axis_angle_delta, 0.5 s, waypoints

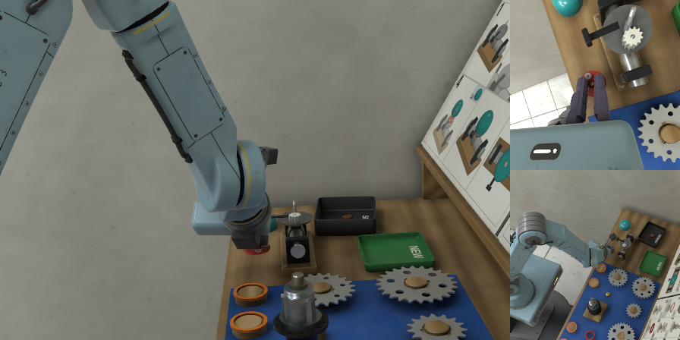R 411 334 51, 13 68 -72, 98 -19 0, 11. Camera 440 -597 440, -3 96 -29, 100 0 -8

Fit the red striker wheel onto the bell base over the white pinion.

position: 5.4 3.8 6.9; rotation: 0.02 0.04 -1.00 9.8; gripper: 0.0
